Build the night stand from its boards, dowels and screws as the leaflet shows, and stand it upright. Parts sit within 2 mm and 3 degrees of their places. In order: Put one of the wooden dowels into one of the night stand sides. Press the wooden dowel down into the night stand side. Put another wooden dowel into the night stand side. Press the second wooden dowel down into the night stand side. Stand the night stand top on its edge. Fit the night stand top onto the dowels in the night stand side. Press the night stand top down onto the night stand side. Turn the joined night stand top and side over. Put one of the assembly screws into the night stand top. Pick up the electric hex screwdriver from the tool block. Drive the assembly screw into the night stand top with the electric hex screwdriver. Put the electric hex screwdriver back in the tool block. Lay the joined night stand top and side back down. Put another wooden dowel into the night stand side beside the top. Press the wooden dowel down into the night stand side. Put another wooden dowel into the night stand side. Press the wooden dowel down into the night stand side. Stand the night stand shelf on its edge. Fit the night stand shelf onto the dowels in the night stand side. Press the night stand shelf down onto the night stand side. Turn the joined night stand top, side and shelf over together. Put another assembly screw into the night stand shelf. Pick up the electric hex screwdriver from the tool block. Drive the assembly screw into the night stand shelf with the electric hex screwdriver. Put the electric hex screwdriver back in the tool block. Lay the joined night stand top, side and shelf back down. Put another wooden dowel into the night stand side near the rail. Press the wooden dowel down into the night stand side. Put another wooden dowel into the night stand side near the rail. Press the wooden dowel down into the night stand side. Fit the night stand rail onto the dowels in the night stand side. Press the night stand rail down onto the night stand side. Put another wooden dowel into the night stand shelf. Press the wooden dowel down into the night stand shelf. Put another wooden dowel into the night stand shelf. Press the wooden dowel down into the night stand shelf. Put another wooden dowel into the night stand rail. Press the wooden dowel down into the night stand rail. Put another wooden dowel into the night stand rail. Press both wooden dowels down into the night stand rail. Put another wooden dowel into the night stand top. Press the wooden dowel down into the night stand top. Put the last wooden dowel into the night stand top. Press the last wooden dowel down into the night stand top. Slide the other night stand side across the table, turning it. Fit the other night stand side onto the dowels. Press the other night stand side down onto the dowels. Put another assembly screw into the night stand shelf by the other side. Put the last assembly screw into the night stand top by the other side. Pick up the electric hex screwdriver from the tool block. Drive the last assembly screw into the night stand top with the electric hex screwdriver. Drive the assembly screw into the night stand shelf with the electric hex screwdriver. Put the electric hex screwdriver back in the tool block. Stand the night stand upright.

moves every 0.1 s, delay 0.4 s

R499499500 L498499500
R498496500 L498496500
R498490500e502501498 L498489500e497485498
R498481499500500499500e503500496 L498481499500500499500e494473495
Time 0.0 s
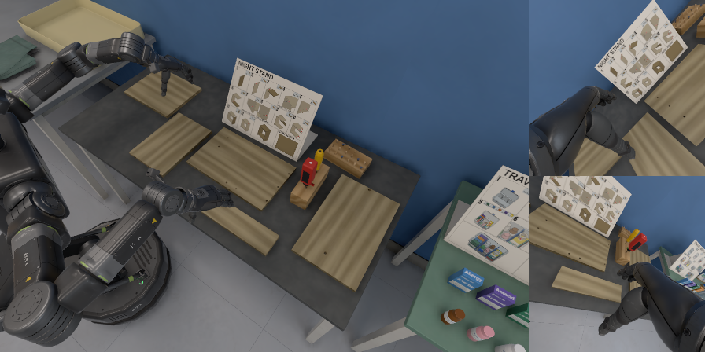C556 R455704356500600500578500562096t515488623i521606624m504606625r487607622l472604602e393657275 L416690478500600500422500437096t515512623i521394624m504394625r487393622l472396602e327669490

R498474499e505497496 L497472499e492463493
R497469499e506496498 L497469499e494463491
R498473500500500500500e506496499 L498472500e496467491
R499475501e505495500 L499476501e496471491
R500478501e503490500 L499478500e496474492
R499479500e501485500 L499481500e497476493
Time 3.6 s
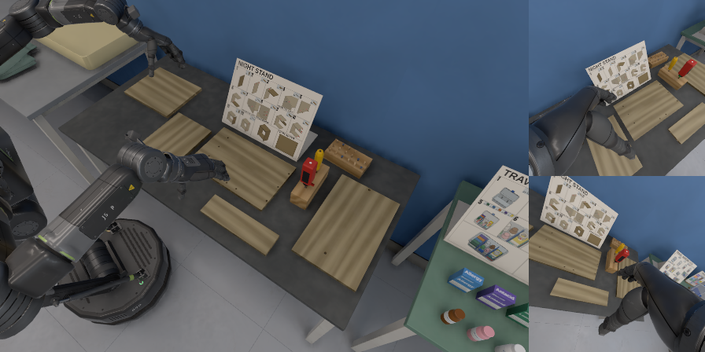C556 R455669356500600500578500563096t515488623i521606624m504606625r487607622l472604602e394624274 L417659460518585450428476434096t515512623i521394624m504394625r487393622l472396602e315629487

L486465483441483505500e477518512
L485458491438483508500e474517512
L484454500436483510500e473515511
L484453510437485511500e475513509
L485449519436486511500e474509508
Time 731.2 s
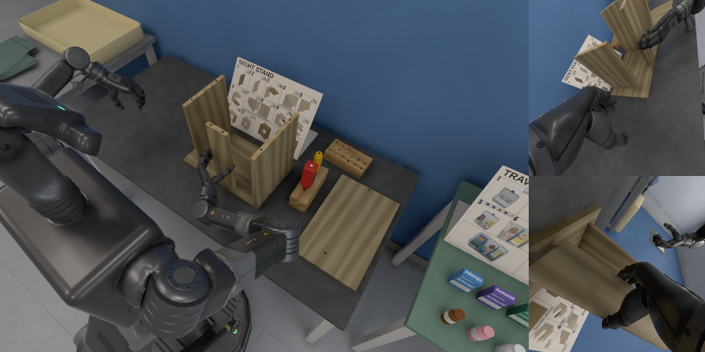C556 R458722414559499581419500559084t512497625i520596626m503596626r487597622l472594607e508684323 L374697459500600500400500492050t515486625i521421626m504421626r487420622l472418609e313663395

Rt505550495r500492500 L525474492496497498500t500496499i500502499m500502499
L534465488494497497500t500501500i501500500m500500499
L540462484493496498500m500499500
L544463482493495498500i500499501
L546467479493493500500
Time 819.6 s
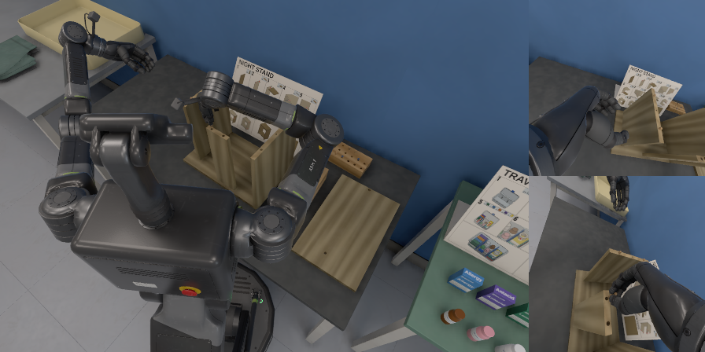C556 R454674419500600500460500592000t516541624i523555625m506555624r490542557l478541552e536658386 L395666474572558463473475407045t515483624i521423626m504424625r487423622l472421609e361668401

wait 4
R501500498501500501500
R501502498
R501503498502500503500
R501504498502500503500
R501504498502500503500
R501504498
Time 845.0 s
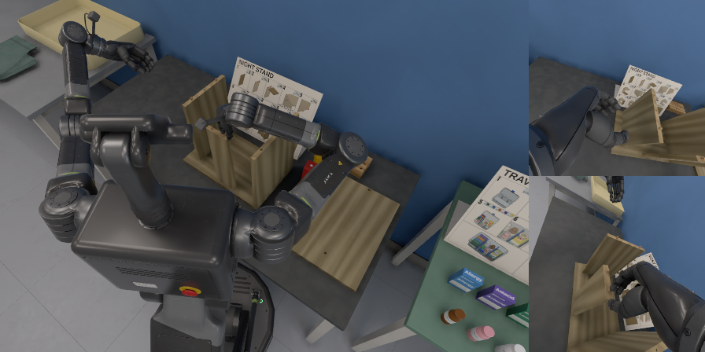C556 R468679409497600504461495592014t515532624i524561625m506562625r490541565l479539559e552664376 L395666474572558463473475407045t515483624i521423626m504424625r487423622l472421609e361668401

R481501512
R485504509
R491507505
R497511501
R500514498
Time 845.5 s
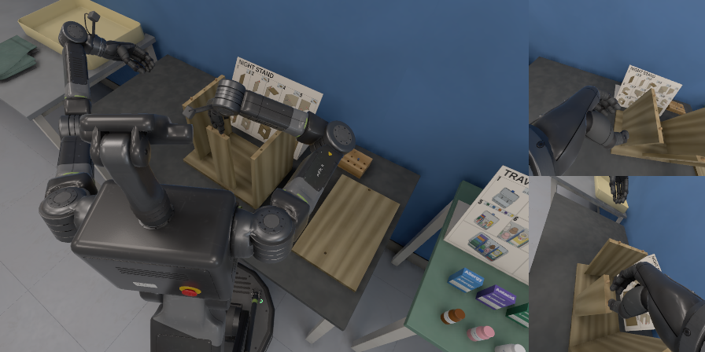C556 R461676413500600499460501592014t515532624i524561625m506562625r490541565l479539559e544660382 L395666474572558463473475407045t515483624i521423626m504424625r487423622l472421609e361668401

R502516497
R503520496499500499500i500501501
R503523495i500502502
R504523495
Ri501504503
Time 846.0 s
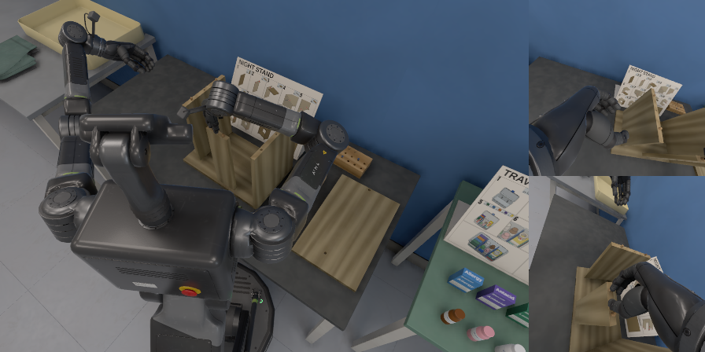C556 R457679416499600501461499592014t515532624i524560624m506562625r490541565l479539559e540661384 L395666474572558463473475407045t515483624i521423626m504424625r487423622l472421609e361668401

Ri501505503
hold
Ri502506504
Ri502507504
hold
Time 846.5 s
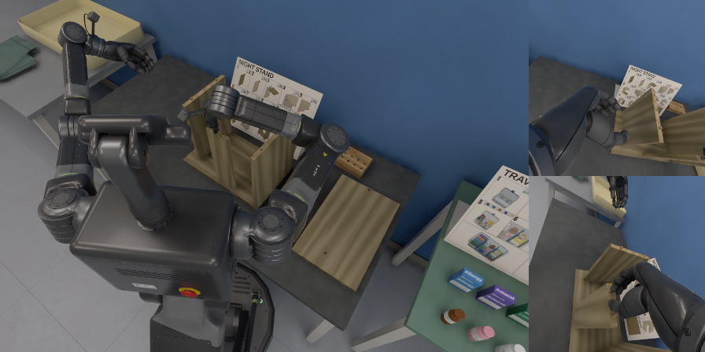C556 R457679416497600504461496592013t515532624i523559624m506562625r490541565l479539559e541663383 L394666474572558463473475407045t515483624i521423626m504424625r487423622l472421609e361668401

Ri502510503m500501501
Ri502511503
Ri502512503
R503512499t500498500i501515503m500503501
R502508498i501516503
R500501498i501517503m500504501
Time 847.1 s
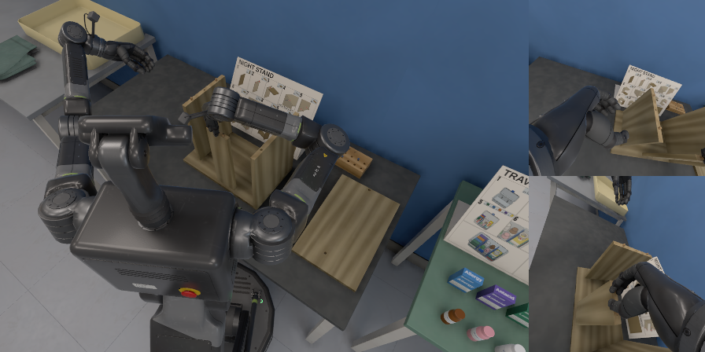C556 R457681415499600502460497592011t515532624i523557625m506561625r490541566l479539559e541664383 L395666474572558463473475407045t515483624i521423626m504424625r487423622l472421609e361668401

R499491498i502517502
R502482500i502516502
R513476503500501499500m500499500
R527478504500502499500i500496499
R544484507500503499500i499490499
R555489511500503499500i499489499e538498475
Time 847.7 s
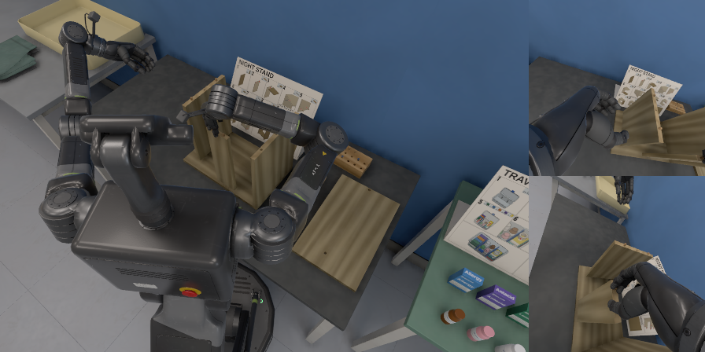C556 R457680414500600500460500592022t515531624i525571627m506565626r490541566l479539559e540663384 L395666474572558463473475407045t515483624i521423626m504424625r487423622l472421609e361668401

R560493515499503499500i499493499e539499471
R560494517499504499500
R559495518500504500500
R558496518500505499500
R557498519500505499500
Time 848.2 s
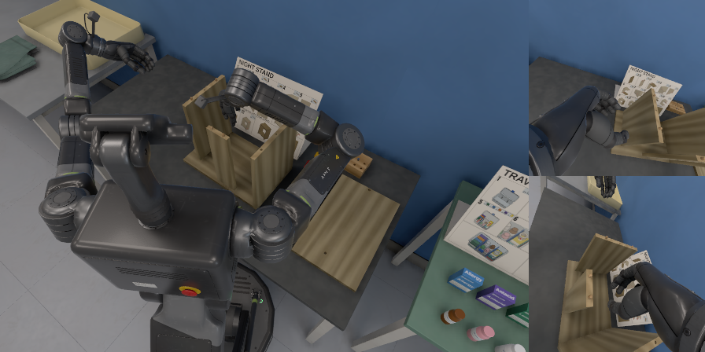C556 R474672418502600500464501593019t515530624i524565626m506564626r490541566l479539559e549659379 L395666474572558463473475407045t515483624i521423626m504424625r487423622l472421609e361668401

R557501520500505499500
R558505520500505499500
R556509519500506499500
R556515519500506500500
R554520518501506500500
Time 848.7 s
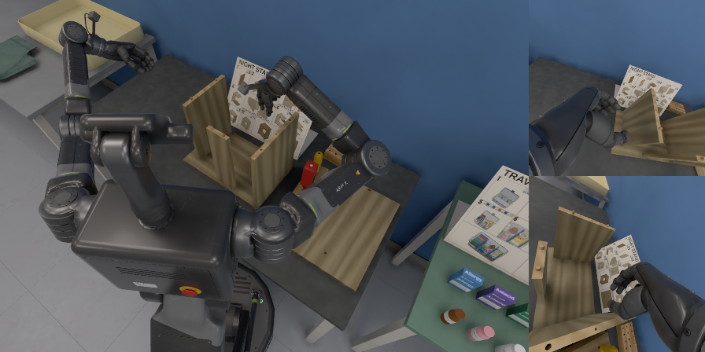C556 R502670427503600498471502596018t515530624i524563626m506564626r490541566l479539559e563659365 L395666474572558463473475407045t515483624i521423626m504424625r487423622l472421609e361668401

R552525517501507500500
R549529515501507499500e509507483
R547534513501507499500e508507484
R545537512501506500500
R542540511501506500500
